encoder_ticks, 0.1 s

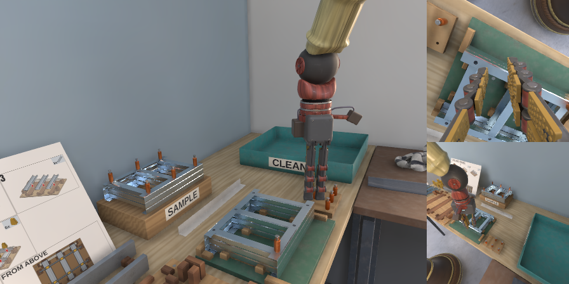R joints 64 31 9 107 1 33 -74, 273 -494 117, 1 1 -100, -15 99 1, 26. Torso joints 310. Base. Camera 341 145 431, 23 -93 -30, -97 -22 -7
2779,2404,2152,3267,2062,2421,1203,26,310,0,0,2048

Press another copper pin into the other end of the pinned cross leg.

2819,2443,2146,3213,2053,2439,1171,26,310,0,0,2048
